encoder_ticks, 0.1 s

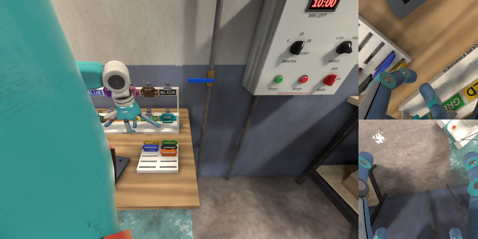R joints 87 42 -48 71 85 -115 -44, 537 -218 520, 0 0 -100, 0 100 0, 126, tips 0 -73 123, 72 0 123, 0 72 123, -72 0 123. L joints -28 54 1 119 41 -80 -18, 216 509 127, 8 13 -99, -82 57 1, 126, tips 0 101 103, 12 0 123, 0 -98 106, -12 0 123. Torso joints 663. Base. Head 55 35. Camera 126 72 454, 47 67 -57, 82 -57 0
3033,2530,1503,2852,3020,738,1542,126,0,-73,123,72,0,123,0,72,123,-72,0,123,1729,2667,2061,3406,2513,1141,1839,126,0,101,103,12,0,123,0,-98,106,-12,0,123,663,0,0,2048,2673,2445

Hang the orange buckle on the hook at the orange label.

3033,2529,1503,2851,3020,738,1541,126,0,-73,123,72,0,123,0,72,123,-72,0,123,1829,2627,1975,3415,2452,1078,1902,126,0,101,103,12,0,124,0,-100,105,-11,0,123,663,0,0,2048,2673,2445
